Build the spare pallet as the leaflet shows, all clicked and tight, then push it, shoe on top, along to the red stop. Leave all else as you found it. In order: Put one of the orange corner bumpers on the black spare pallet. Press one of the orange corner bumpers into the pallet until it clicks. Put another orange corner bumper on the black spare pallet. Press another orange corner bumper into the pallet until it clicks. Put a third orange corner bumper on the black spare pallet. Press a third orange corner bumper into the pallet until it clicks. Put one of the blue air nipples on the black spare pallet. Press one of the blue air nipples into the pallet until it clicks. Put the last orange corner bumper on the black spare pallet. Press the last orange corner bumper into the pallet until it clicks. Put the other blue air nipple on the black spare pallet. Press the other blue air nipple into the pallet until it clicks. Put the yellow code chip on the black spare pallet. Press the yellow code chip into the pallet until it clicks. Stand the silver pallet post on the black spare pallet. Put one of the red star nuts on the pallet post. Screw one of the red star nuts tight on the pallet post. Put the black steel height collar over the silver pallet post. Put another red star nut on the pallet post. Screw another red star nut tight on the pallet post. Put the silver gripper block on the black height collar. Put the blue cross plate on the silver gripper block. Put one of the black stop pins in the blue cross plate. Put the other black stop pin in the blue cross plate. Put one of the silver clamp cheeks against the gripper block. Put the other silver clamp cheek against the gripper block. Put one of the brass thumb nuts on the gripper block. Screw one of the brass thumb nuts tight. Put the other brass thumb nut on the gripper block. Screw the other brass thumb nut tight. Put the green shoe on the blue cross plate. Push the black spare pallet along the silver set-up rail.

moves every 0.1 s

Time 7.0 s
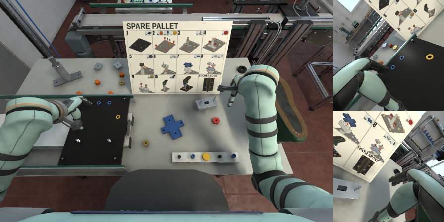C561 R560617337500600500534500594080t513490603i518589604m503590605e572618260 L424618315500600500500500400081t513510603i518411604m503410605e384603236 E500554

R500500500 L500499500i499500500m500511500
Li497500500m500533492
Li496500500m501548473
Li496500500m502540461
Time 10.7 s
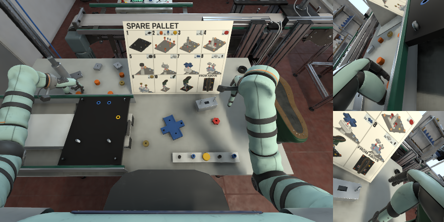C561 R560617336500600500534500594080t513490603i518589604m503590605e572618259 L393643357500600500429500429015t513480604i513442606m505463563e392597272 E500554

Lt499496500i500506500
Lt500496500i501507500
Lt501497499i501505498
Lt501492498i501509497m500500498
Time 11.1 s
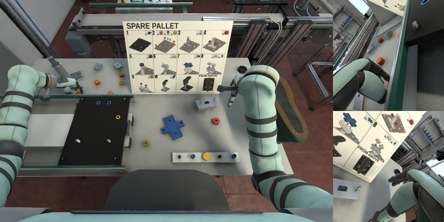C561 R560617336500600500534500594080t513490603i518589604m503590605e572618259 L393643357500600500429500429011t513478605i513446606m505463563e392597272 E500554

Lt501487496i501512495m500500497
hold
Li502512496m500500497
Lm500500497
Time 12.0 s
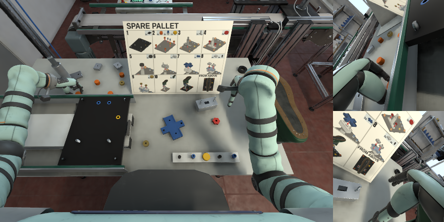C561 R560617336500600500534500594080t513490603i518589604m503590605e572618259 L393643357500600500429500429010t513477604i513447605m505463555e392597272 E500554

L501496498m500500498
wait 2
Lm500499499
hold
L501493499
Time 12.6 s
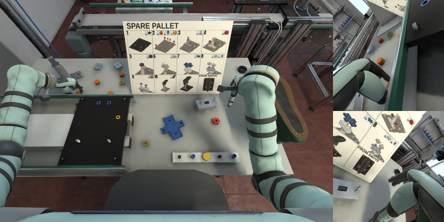C561 R560617336500600500534500594080t513490603i518589604m503590605e572618259 L393643356500600500429500429010t513477604i513447605m506462553e392597271 E500554

L501483499501501500500
L503473497501505500500
L506463494500510500500
L511460488500515500500
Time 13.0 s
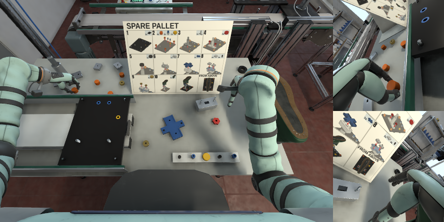C561 R560617336501600500534500594080t513490603i518589604m503590605e572618259 L394632355499600500424500435010t513477604i513447605m506462553e388594271 E500554

L518463481500520500500
L523469475499522499500
L528478470499522499500
L528489469499519499500e496502490
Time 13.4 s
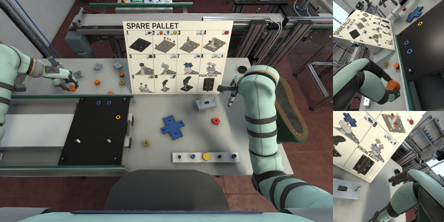C561 R560617336500600500534500594080t513490603i518589604m503590605e572618259 L404619345499600501408499462010t513477604i513447605m506462553e383590268 E500554

L522498475499513499500
L515503483499507499500
L508502492499503499500
hold
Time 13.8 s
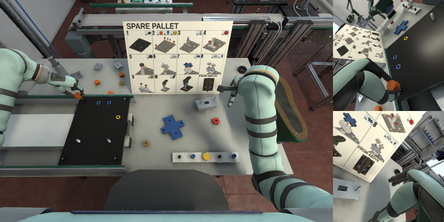C561 R560617336500600500534500594080t513490603i518589604m503590605e573618259 L410620338500600501404500474010t513477604i513447605m506462553e383592264 E500554

hold
L500504499
L500509500
L501509500
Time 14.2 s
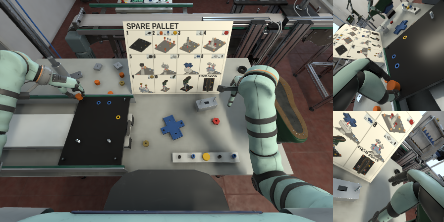C561 R560617336500600500534500594080t513490603i518589604m503590605e573618259 L410622338500600500403500474010t513477604i513447605m506462553e384593264 E500554

L501507499
L501504499
hold
hold
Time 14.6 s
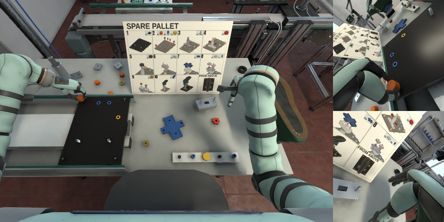C561 R560617336500600500534500594080t513490603i518589604m503590605e572618259 L410624338500600500403500474010t513477604i513447605m506462553e384594264 E500554

L501502499
L501505499t501490498i502509498
Lt500497499i500503499
Lt500501500i500499500
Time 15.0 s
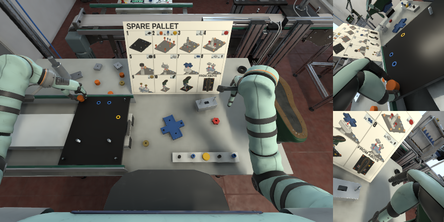C561 R560617337500600500534500594080t513490603i518589604m503590605e572618260 L410625338500600500403500474011t513478604i513447605m506462553e385595264 E500554

Li500499500
L500499499t500502500i500499500
Lt500502500i500498500
Lt500506500i500493500m500500501
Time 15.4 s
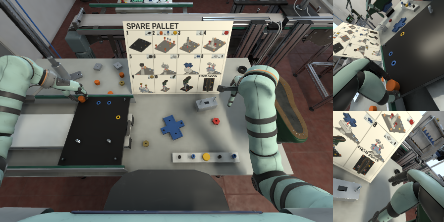C561 R560617336500600500534500594080t513490603i518589604m503590605e573618259 L410626338500600500403500474014t513480604i513444605m506462553e385595264 E500554

Li500491500m500501505
Li500493500m500502506
Li500497500m500501506
Lm500500505
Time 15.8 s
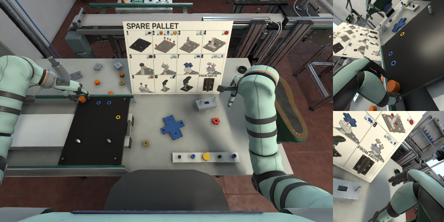C561 R560617336500600500534500594080t513490603i518589604m503590605e573618259 L410626338500600500403500474022t513485604i513436605m506464559e385595264 E500554

hold
hold
hold
L501493499
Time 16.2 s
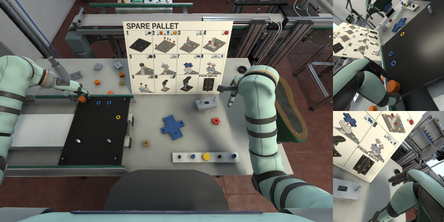C561 R560617336500600500534500594080t513490603i518589604m503590605e573618259 L410626338500600500403500474023t513485604i513436605m506463562e385595264 E500554

L501488499
L501488500
L501489500
L501493500m500500501
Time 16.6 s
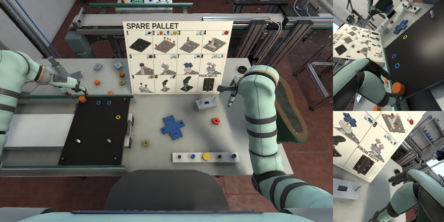C561 R560617336500600500534500594080t513490603i518589604m503590605e573618259 L410621338500600500403500474023t513485604i513436605m506463562e383593264 E500554

hold
L501498499
Lt500497500i500503500
Lt500495500i500505500
Li500505500
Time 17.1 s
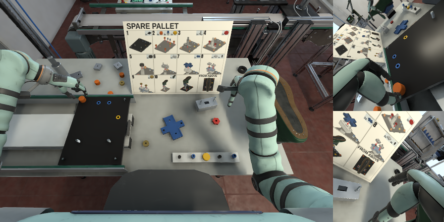C561 R560617336500600500534500594080t513490603i518589604m503590605e573618259 L410621338500600500403500474018t513482604i513439605m506463563e383593264 E500554

Lt500496500i500505500
Lt500496500i500505500
Li500505500
Lt500496500i500505500
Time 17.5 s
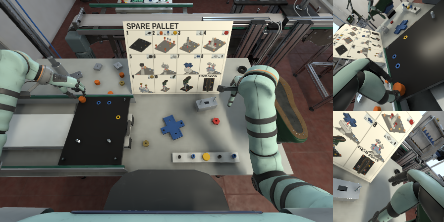C561 R560617336500600500534500594080t513490603i518589604m503590605e573618259 L410621338500600500403500474012t513478604i513445606m506463563e383593264 E500554

Lt500496500i500506500
Lt500496500i501506500
Lt500496500
Lt500496500
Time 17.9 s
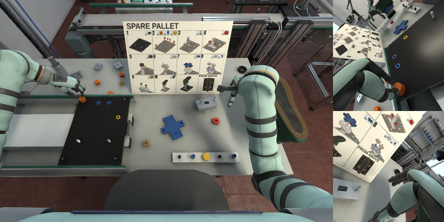C561 R560617336500600500534500594080t513490603i518589604m503590605e573618259 L410621338500600500403500474004t513474604i514451606m506463563e383593264 E500554

Lt500496500
hold
Lt500497499i500505499m500500499
Lt500499500i500501500m499500500
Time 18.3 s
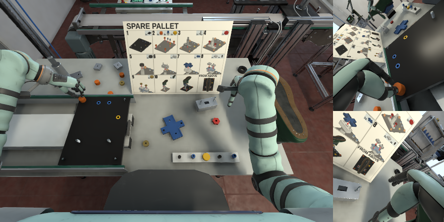C561 R560617336500600500534500594080t513490603i518589604m503590605e573618259 L410621338500600500403500474000t513470604i514454605m506463562e383593264 E500554

L501502499t500498499i500503499m500500499
L501506499t500497499i500502499m500500498
L501507499t500499500i500498500m500500501
L500506499t499500501m500500501e506506501
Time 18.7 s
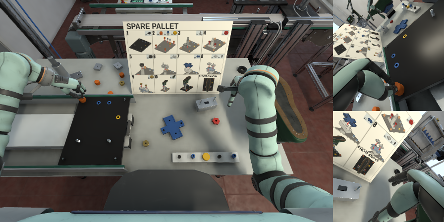C561 R560617337500600500534500594080t513490603i518589604m503590605e572618260 L411623339500600500403500474000t514468603i514455604m505463562e384594265 E500554

L499507499t499500500i500499500m500500501
Li500501500m500500498
Lm500500497
hold
L499504499t500499500m500500497
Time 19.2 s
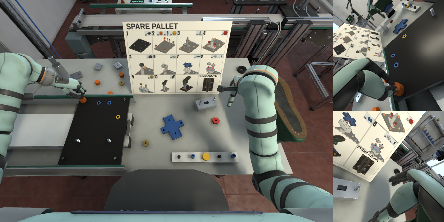C561 R560617337500600500534500594080t513490603i518589604m503590605e572618260 L410623339500600500403500474000t513468603i514456604m505463560e384595265 E500554

L499493500499499500500
L499481503500498500500t500499500
L500475515501494500500t500504501i500496501m500500501
L501480529500488500500t500512501i499487501m500500502
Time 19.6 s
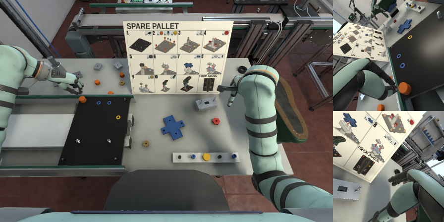C561 R560617336501600500534500594080t513490603i518589604m503590605e573618259 L411617342500600500405500469000t513468604i514455604m505463558e384591267 E500554

L502496543500482500500t500516501i499482501m500501503
L502514552500478500500t500514500i499484500m500501503
L501526553501477501500i499491500m500500502
L501532547502479501500t500504500
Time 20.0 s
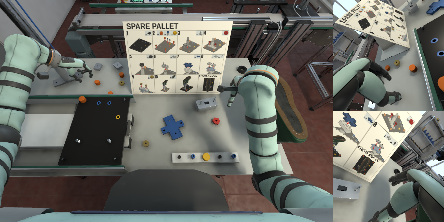C561 R560617336501600500534500594080t513490603i518589604m503590605e572618259 L411622364501600499419500442020t513483604i513437605m505464562e393590281 E500554

L501531534502484501500
L501525520501490502500
L501514509
hold
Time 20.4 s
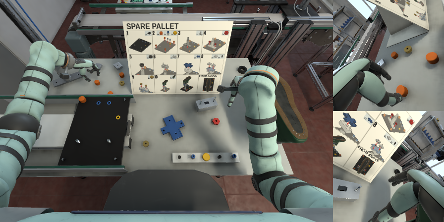C561 R560617336500600500534500594080t513490603i518589604m503590605e572618259 L411634374500600499429499430023t513485604i513437605m505464562e401590288 E500554

hold
hold
L500508500501499500500
L499518500502499500500
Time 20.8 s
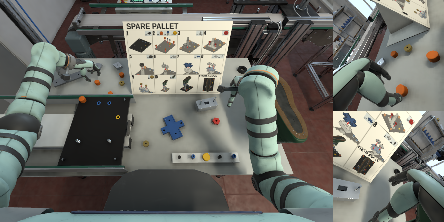C561 R560617336500600500534500594080t513490603i518589604m503590605e572618259 L411636375500600500429500429023t513485605i513437605m505464562e402590288 E500554

L499519499501500500500
L500515499
L501508499
hold
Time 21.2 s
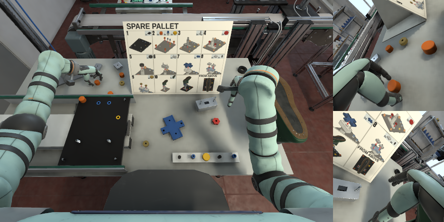C561 R560617336500600500534500594080t513490603i518589604m503590605e572618259 L410643375500600501429501429023t513485605i513437605m505464562e404591289 E500554

hold
Lt500496500i500503500
Lt500494500i500505500
Lt500494500i500505500
Lt500495500i500505500
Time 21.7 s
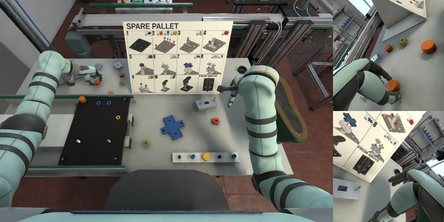C561 R560617336500600500534500594080t513490603i518589604m503590605e572618259 L410643375500600501429501429016t513481605i513441605m505464562e404591289 E500554

Lt500496500i500505500
Lt500496500i500505500
Lt500496500i501505500
Lt500497499i501504499
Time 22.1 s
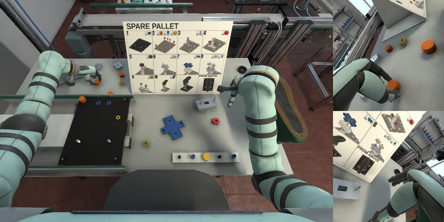C561 R560617336500600500534500594080t513490603i518589604m503590605e572618259 L410643375500600501429501429011t513478605i513444606m505464562e404591289 E500554

Lt500493498i501508498m500500498
Lt501488496i502512496m500500497
hold
Lt501488496i501512496m500500497
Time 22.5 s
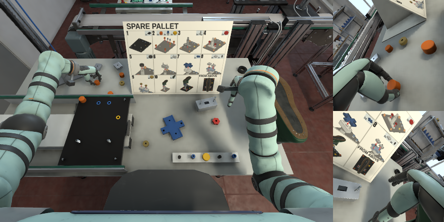C561 R560617336500600500534500594080t513490603i518589604m503590605e572618259 L410643375500600501429501429009t513476604i514446605m505464560e404591289 E500554

Lt501488497m500500497
hold
Lm500500497
L501496499
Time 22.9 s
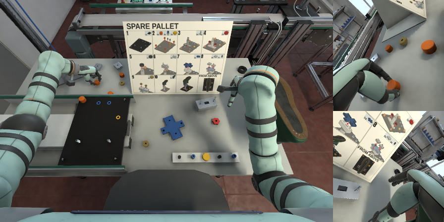C561 R560617336500600500534500594080t513490603i518589604m503590605e572618259 L410643375500600501429501429009t513476604i513446605m505463556e404591289 E500554

L501486499
L503474497500502500500m500500498
L511465490500505500500
L519461483500508500500
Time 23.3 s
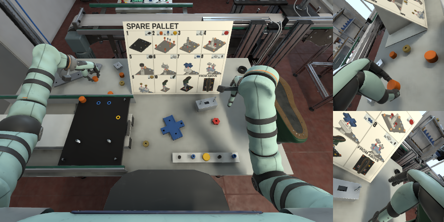C561 R560617336500600500534500594080t513490603i518589604m503590605e573618259 L413633373500600501427500432009t513476604i513446605m506463554e401591286 E500554

L527465476500511500500e493506490
L533471472499513500500m500499499
L537478469499514499500
L538483468499515499500
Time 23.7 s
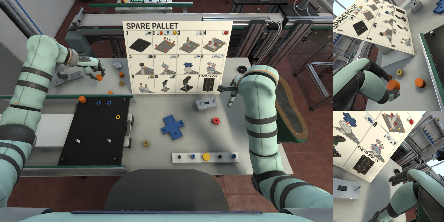C561 R560617336500600500534500594080t513490603i518589604m503590605e572618259 L426620362499600501416500446009t513476604i513446605m506463553e397594281 E500554

L539487467499515499500
L540491466499514499500
L541495466498513499500
L540498467498512499500e507509496
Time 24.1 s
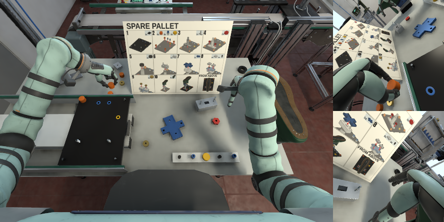C561 R560617336500600500534500594080t513490603i518589604m503590605e572618259 L444617347499600501406500465010t513476604i513446605m506462553e396596278 E500554

L532504472499509499500
L524509480499506499500
L513506489
L504501496
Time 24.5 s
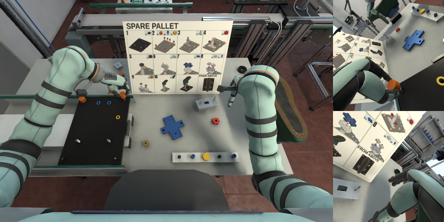C561 R560617336500600500534500594080t513490603i518589604m503590605e572618259 L454620339500600500403500474010t513476604i513446605m506462553e399600275 E500554

hold
hold
L501504499
L501510500
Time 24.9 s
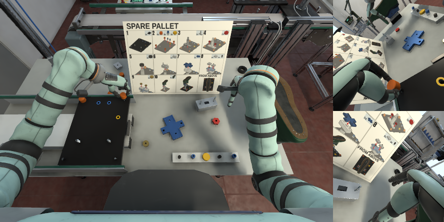C561 R560617336500600500534500594080t513490603i518589604m503590605e572618259 L454621338500600499403500474010t513476604i513446605m506462553e399601275 E500554

L500510500
L500508499
L500504499
hold
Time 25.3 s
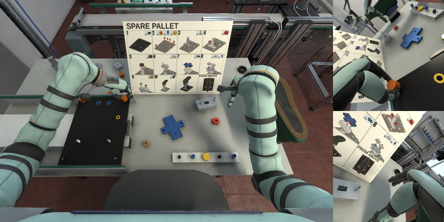C561 R560617336500600500534500594080t513490603i518589604m503590605e572618259 L454625339500600499403500474010t513476604i513446605m506462553e400603273 E500554

hold
L500502499
L500504499t501491498i502509498
L501502499t500497499i500503499
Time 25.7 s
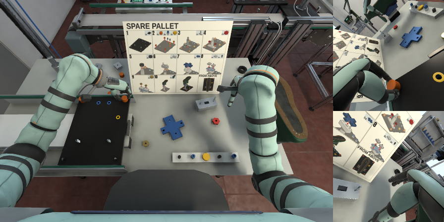C561 R560617336500600500534500594080t513490603i518589604m503590605e572618259 L454626339500600499403500474010t513477604i513446605m506462553e401603273 E500554

Lt500501500i500499500
Lt500501500
L500499499t500501500i500498500
Lt500502500i500498500
Lt500505500i500494500m500500501
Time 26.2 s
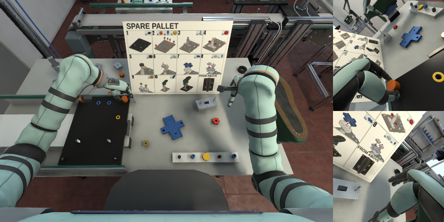C561 R560617336500600500534500594080t513490603i518589604m503590605e572618259 L454626339500600499403500474014t513480604i513443605m506462553e401603273 E500554

Lt500506500i500493500m500501505
Lm500500505
Lm500500505
Lm500500505
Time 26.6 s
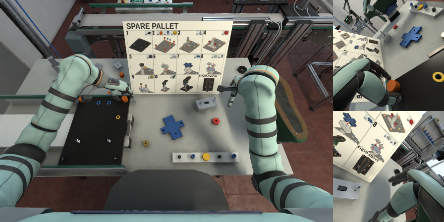C561 R560617336500600500534500594080t513490603i518589604m503590605e572618259 L454626339500600499403500474023t513485604i512437605m506463558e401603273 E500554

hold
Lm500500503
hold
hold
L500493499
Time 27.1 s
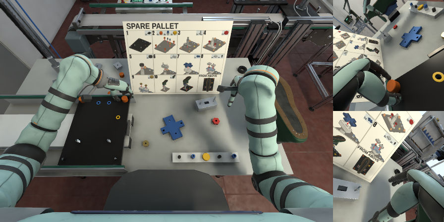C561 R560617336500600500534500594080t513490603i518589604m503590605e572618259 L454626339500600499403500474023t513485604i513437605m506463562e401603273 E500554

L500488499
L501487499e500497504
L501489499
L501493499
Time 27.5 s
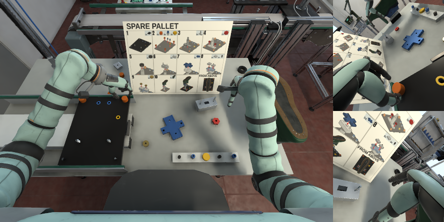C561 R560617336500600500534500594080t513490603i518589604m503590605e572618259 L454622339500600500403500474023t513485604i513437605m506463562e400602274 E500554

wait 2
Lt500497500i500502500
Lt500495500i500505500
Lt500495500
Lt500495500i500504500
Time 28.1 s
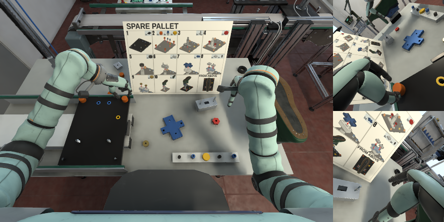C561 R560617336500600500534500594080t513490603i518589604m503590605e572618259 L455622339500600499403500474016t513481604i513441605m506463562e400601275 E500554

Lt500496500i500504500
Lt500496500i500504500
Lt500496500i500504500
Lt500496500i500505500
